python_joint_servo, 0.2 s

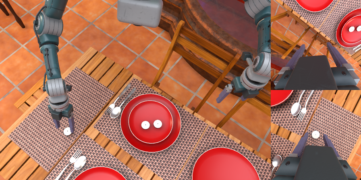R joints 19 36 -28 69 29 -58 35, 399 -344 784, 35 -13 -93, -36 -93 0, 54. L joints 61 47 -60 75 69 -92 23, 397 295 941, 0 0 -100, 0 -100 0, 80. Torso joints 629. Camera 654 -75 1636, -42 4 -91, 10 100 0
right.servo_j([0.340, 0.623, -0.485, 1.207, 0.503, -1.005, 0.607])
right.gripper.move(0.054)
left.servo_j([1.058, 0.816, -1.050, 1.307, 1.206, -1.603, 0.395])
left.gripper.move(0.080)
torso.move(0.629)

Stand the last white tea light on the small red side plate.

right.servo_j([0.342, 0.614, -0.488, 1.185, 0.500, -0.989, 0.602])
